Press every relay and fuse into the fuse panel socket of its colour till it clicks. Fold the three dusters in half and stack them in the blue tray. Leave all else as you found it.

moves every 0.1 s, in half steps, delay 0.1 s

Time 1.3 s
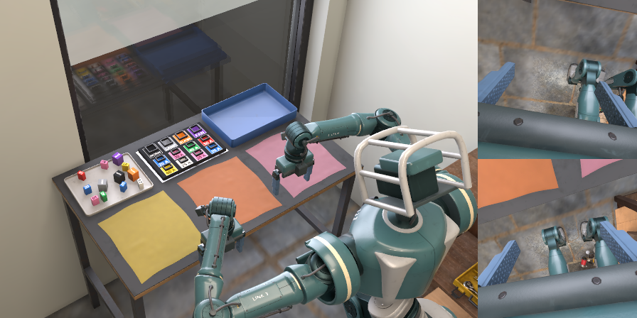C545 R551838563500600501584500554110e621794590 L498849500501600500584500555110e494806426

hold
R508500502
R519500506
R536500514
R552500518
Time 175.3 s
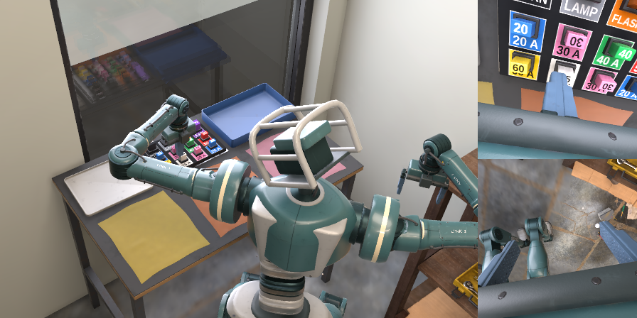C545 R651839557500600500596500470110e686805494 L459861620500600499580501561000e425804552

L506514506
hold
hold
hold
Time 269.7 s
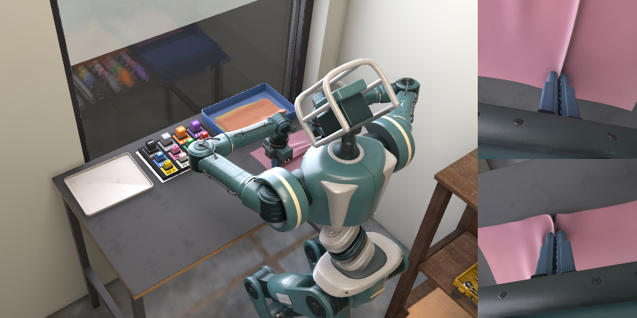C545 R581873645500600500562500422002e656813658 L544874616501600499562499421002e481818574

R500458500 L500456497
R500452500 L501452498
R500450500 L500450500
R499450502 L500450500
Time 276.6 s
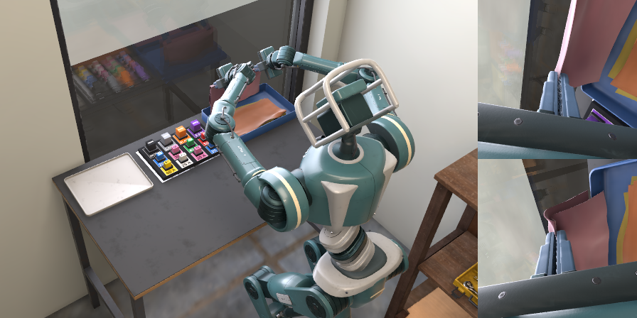C545 R525838719455567559541574447002e621807663 L488838690455567559541574447002e494798585

R502530494 L502530494498500499500
R508526489498500499500 L508526489497500498500
R514518483495498497500 L513518482495500497500
R518512478492498494500 L516514477493500495500
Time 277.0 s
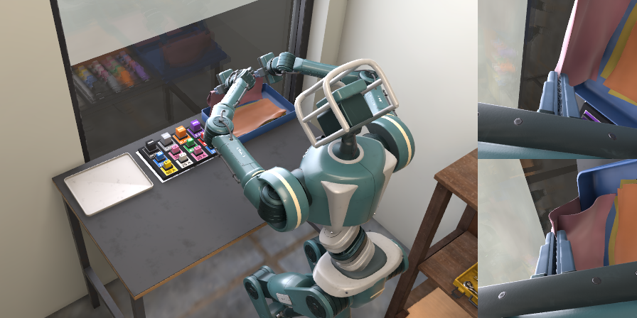C545 R526843717455568558542573446002e623810663 L489844688455568558542573446002e493801585

R520510475492500494500 L517510476492500494500
R518510474492500494500 L520510475490500493500
R520512475490500493500 L520512475490500493500
R519514477490500493500 L517512476492500494500
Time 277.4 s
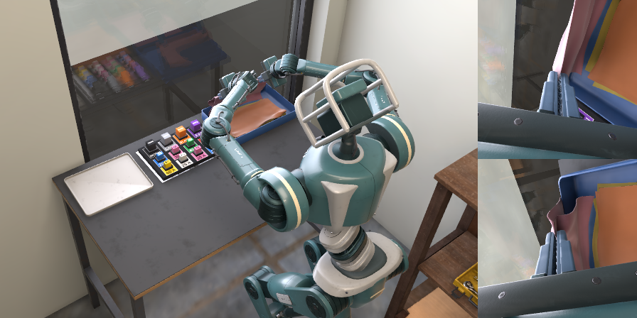C545 R530846712458573554545568442002e626810663 L493846683458574553545568442002e491801583

R516512477492500494500 L516514477492500494500
R516514477492500494500 L518514478490500493500e497496498
R518514478490500493500 L518514478490500493500e497496498
R517514480491500491500 L517512480490500493500e496496495
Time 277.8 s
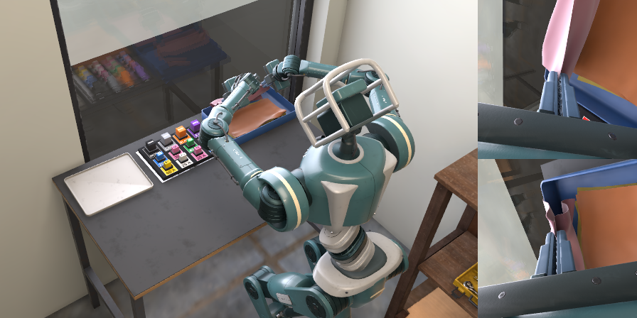C545 R534849707461578549548562438002e628810664 L496849679462579549548562438002e489801582

R515514479491500491500 L515514479491500491500
R515516479490500493500 L514516480492500494500
R515516482490500493500 L514518480492498494500
R515518482490500493500 L515518482490500493500
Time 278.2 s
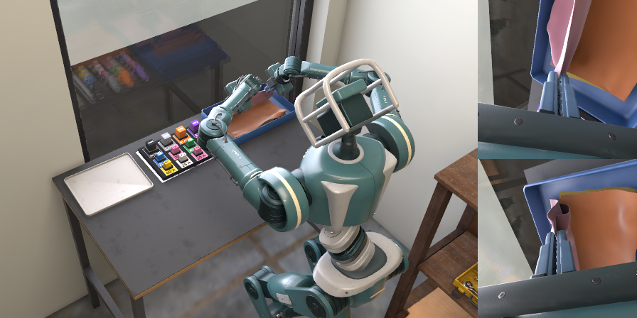C545 R537852703466583543551555434002e630810664 L500852674466583544551556434002e488801581

R515518482491500491500 L515516482491500491500
R514518480490500493500 L514518480490500493500
R514518480490500493500 L514520480490500493500
R514520480490500493500 L514520483490500493500
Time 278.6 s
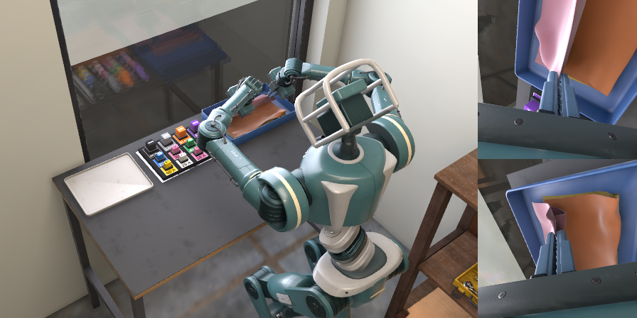C545 R540855699470588538554548431002e631810663 L503856670470587538554548431002e488802581

R513520482491500491500 L514518483490500493500
R512518484491500491500 L514518483490500493500
R512518484492500494500 L513518485492500494500
R513518485492500494500 L512518484493500493500
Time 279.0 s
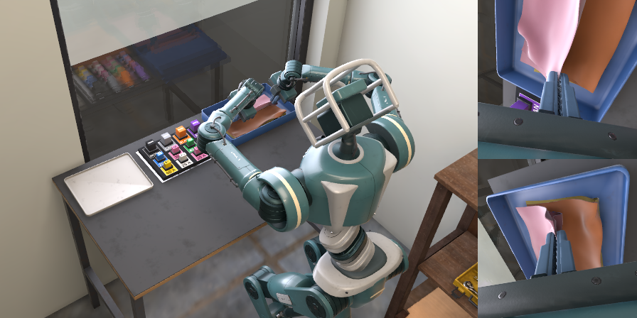C545 R543859695475591532556541428002e631811663 L506860667474591532556541428002e488804581

R513520485490500493500 L512518484491500491500
R512518484490500493500 L512518484490500493500
R512518484490500493500 L512518486490500493500
R513516485490500493500e500498500 L512518486492500494500
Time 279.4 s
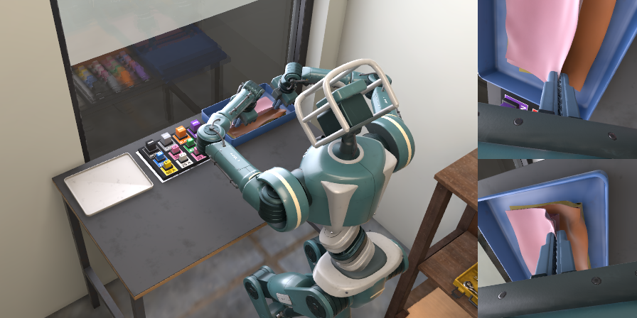C545 R545863692479594527558534426002e631812663 L508864663479594527558534426002e487806581

R511514488492500494500e500498500 L509516487492500494500
R508512489493500495500e500498500 L509514487493500495500
R507512490496500495500 L507510490495500497500
R505506493498500496500 L505506493495500497500
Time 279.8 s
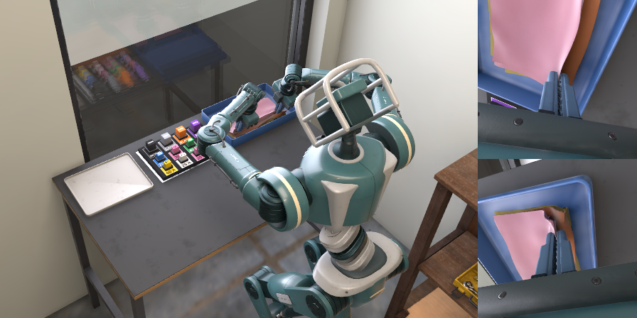C545 R548866690483596521559527424002e631812663 L510867661483596522559528424002e488808581

hold
R500502500498500499500
hold
hold
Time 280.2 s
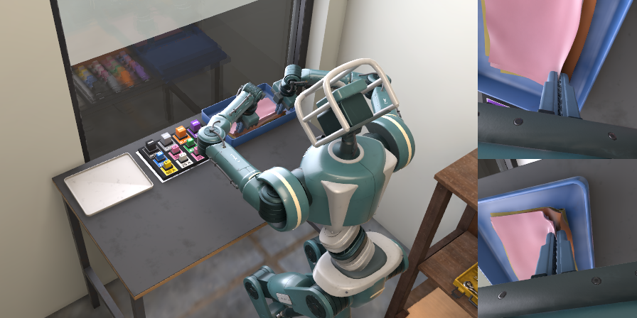C545 R548867689484597521560526424002e631812663 L511867660484597520559526424002e488808581

hold
R501500498500500500522 L500500500500500500522
hold
R500500500
hold
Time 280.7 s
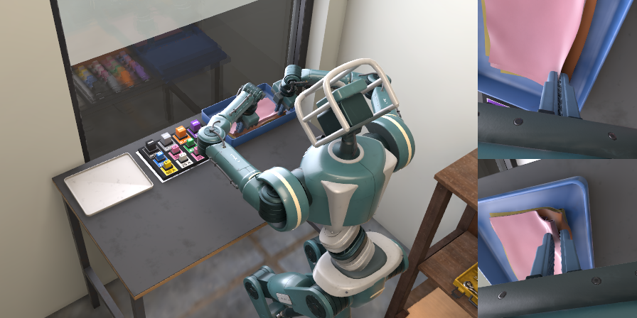C545 R548867689484597521560526424014e631812663 L511867660484597520559526424002e488808581

hold
hold
hold
hold
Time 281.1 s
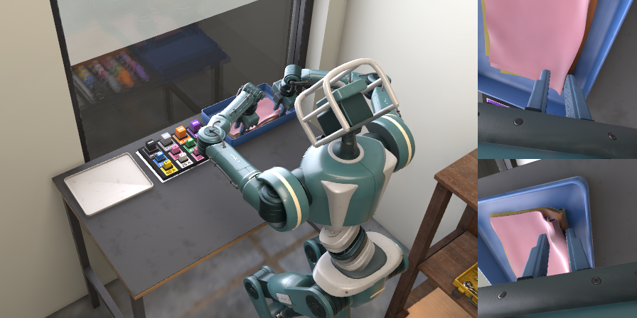C545 R548867689484597521560526424024e631812663 L511867660484597520559526424024e488808581

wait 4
R501494498 L501494498
R502488497 L502488497
R506478495 L506480495
R507472493497500500500 L507472493498500499500
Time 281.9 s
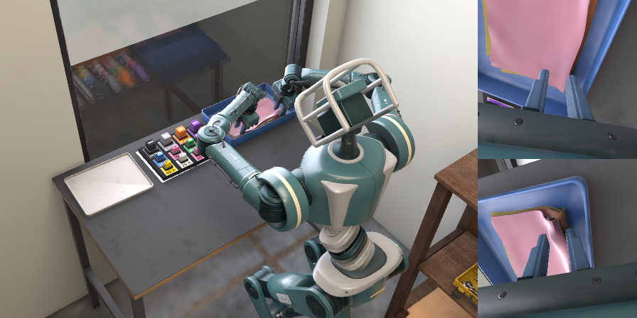C545 R548866689484597521560526424024e631812663 L511866660484597520559526424024e487808581

R509466491 L510466490
R510462490497500498500 L509464487497500498500
R511460488495502497500 L510462485495500497500
R511460488493502495500 L511460488495500494500
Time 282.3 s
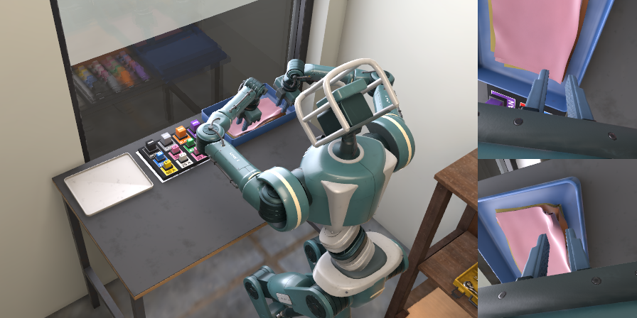C545 R550859687485597519560524423024e633809663 L513860658485597519559524423024e487805580

R510462485493500495500 L512462486495500494500e500474497
R510462485495498494500 L510464485493500495500
R510466485495500494500 L510466485493500495500
R508472489493500495500 L509470487493500495500
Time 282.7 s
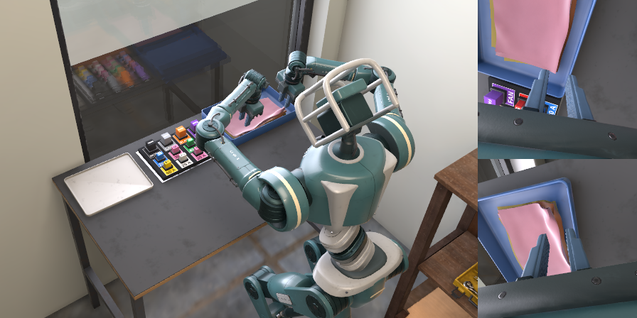C545 R552851684488598515560519422024e633805663 L515852655488598515560519423024e487800580

R506478492495500497500 L507478490495500497500
R505484493497500498500 L505484493497500498500
R502492497
R503498500498500499500
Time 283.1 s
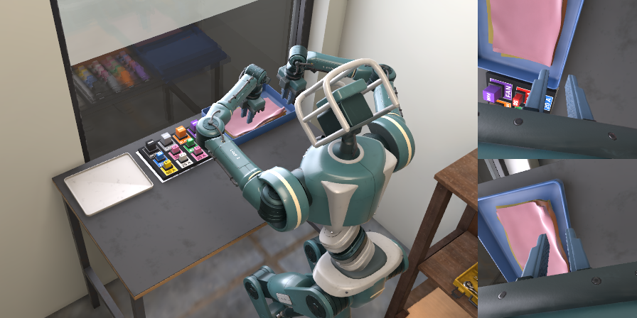C545 R554846682491599512560515422024e633803663 L517847653491599512561515422024e487798580

hold
R500500500
R498500499500500500497
R498502503
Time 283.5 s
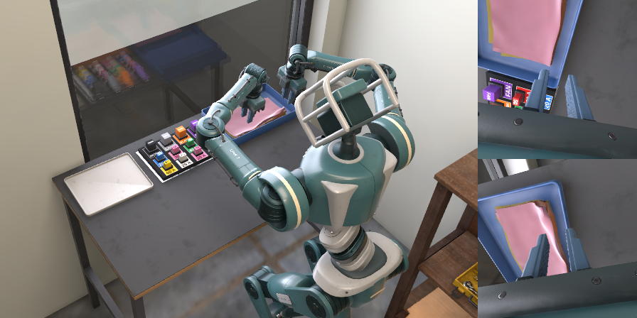C545 R554845682491599511561514422024e633803663 L517846653491599512561515422024e487798580

R497506508498500499495
R495512514
R493516520498500499493
R493520524497500498500
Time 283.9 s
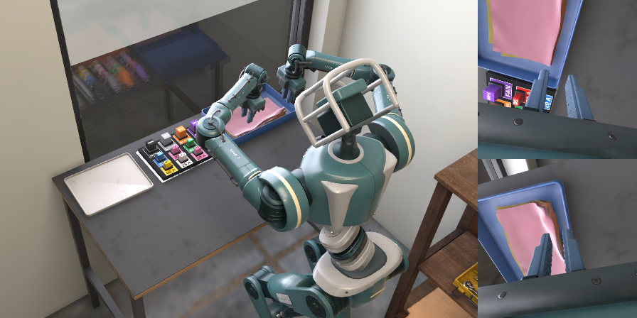C545 R553847683492599510561513422016e631804663 L517846653491599512561515422024e487798580

R492522526497500498500
R492524526497500498500
R491526523497500498492
R492528519
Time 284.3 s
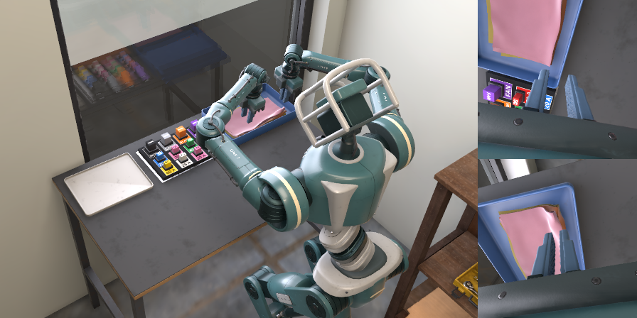C545 R552851689494599508561510421008e628805664 L517846653491599512561515422024e487798580

R495532514
R497532508
R499528504
R499520502
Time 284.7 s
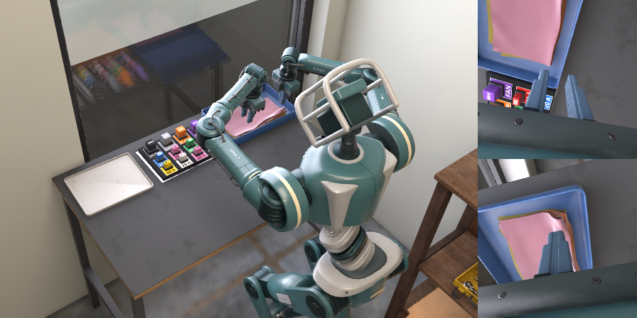C545 R551858691494600507561509421000e625808664 L517846653491599512561515422024e487798580

R499516502
hold
R500502500
hold
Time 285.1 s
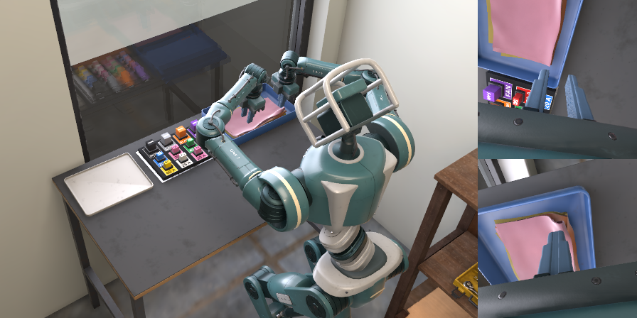C545 R550861692494600507561509421000e625809663 L517846653491599512561515422024e487798580

hold
R500500500
R500502500
R501504498
R501506498
R501508498
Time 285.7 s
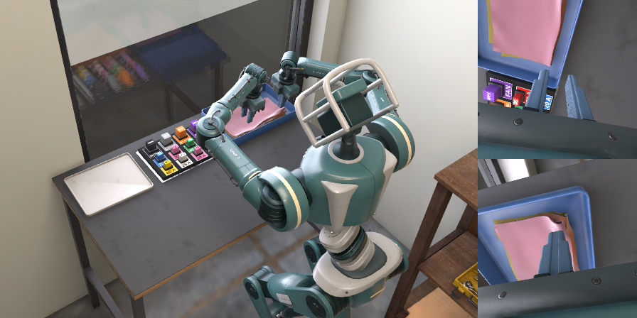C545 R550861692494600507561509421000e625810663 L517846653491599512561515422024e487798580

R501510498
R504512498500500497500
R504512498
R502512497
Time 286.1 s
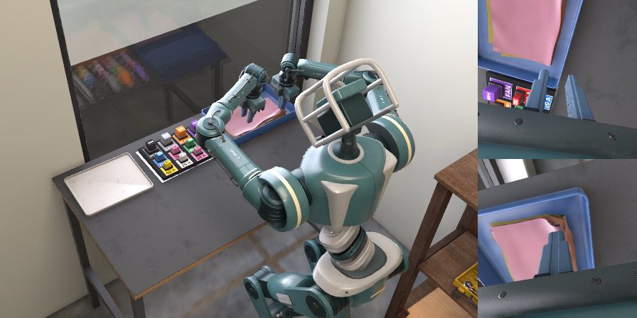C545 R551863691495600507561508421000e626810663 L517846653491599512561515422024e487798580

R502512497
R502512497
R501512498
R501512498
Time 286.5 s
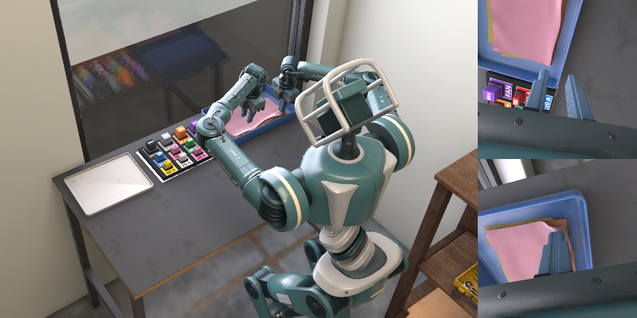C545 R551866691495600507561508421000e626811663 L517846653491599512561515422024e487798580

R501512498
R502512497
R502512497
R501512498
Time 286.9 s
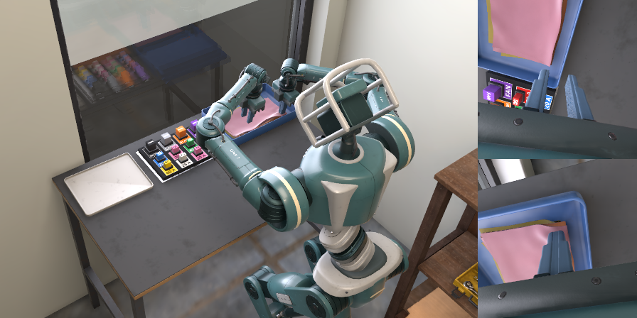C545 R552868690495600507561508421000e626812663 L517846653491599512561515422024e487798580

R500512500
R500512500
R500512500
R500500500
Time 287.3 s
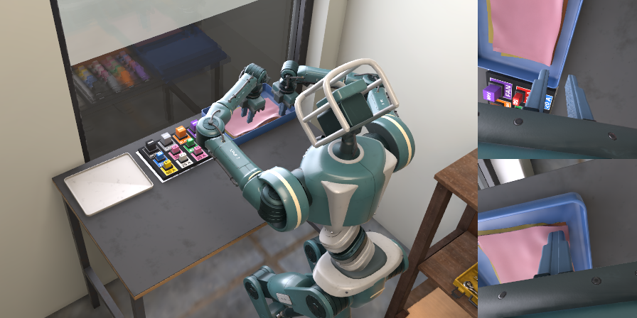C545 R552870690495600507561509421000e627813663 L517846653491599512561515422024e487798580

R500496500
hold
hold
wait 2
R500494500
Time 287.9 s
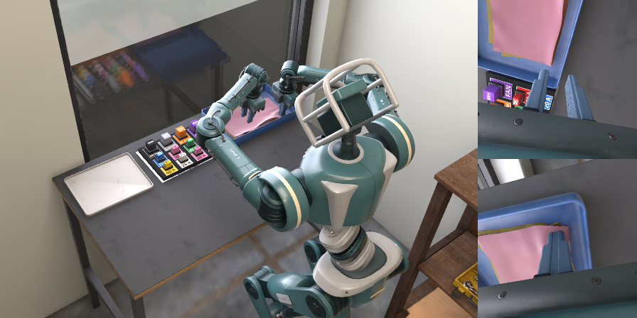C545 R552870690495600507561508421000e627813663 L517846653491599512561515422024e487798580

R500488500
R501480498
R502472497
R504466498
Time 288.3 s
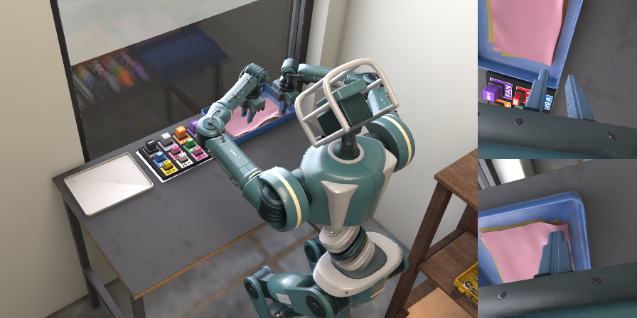C545 R552867690495600507561508421000e627812663 L517846653491599512561515422024e487798580

R504462498
R505462493
R507464490
R511464488
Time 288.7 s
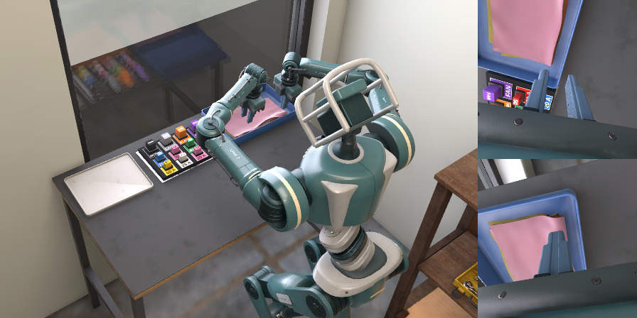C545 R553859689495600507561508421000e628809664 L517846653491599512561515422024e487798580

R509464487
R509464487
R509464487
R511468488
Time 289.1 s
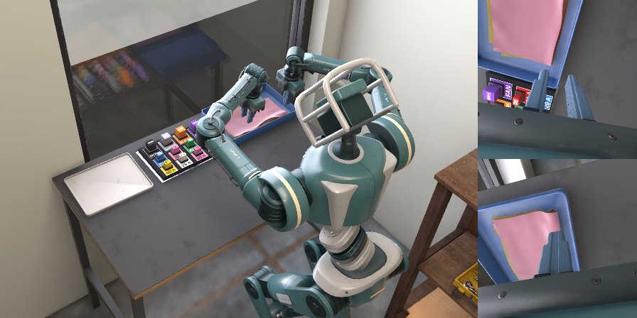C545 R555852686495600507561509421000e630806664 L517846653491599512561515422024e487798580

R508472489
R506478492
R503486495
R502494497
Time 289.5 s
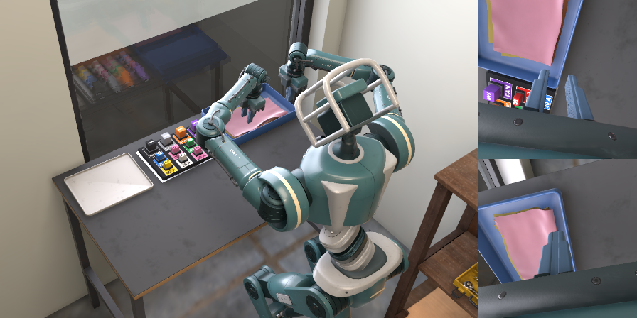C545 R557846684495600507561508421000e632804663 L517846653491599512561515422024e487798580

hold
hold
hold
R504498498500500500510 L495500489500500500503
R510498493500498500511 L489498478500498500508
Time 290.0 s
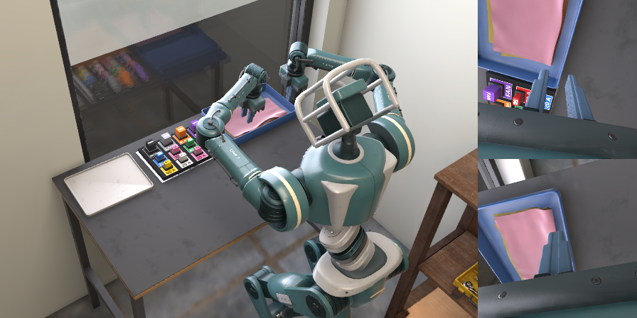C545 R557846684495600507561508421000e632804663 L517846653491599512561515422024e487798580

R516496487 L481496465498496499500
R522496483500496500510 L476494454497496498508
R527496480498494499500 L470494442497496498500
R531494478498494499511 L466494434497496498508
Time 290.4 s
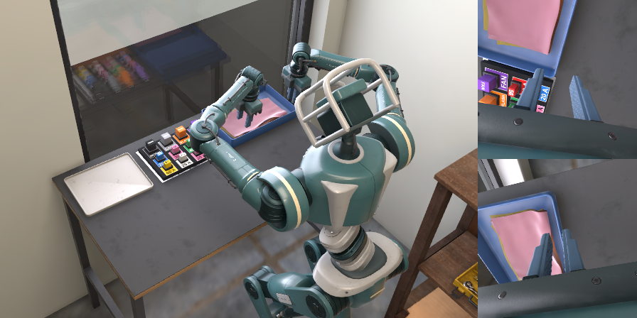C545 R560845682495600507562509422020e636804663 L513845646492599511563513423040e481798575

R532494476498494499500 L465494431497494498500
R532494476498494499510 L465494431497494498507e457494443
R532494476497496498500 L465494431497494498500
R531494478497496498511 L465494431497496498508
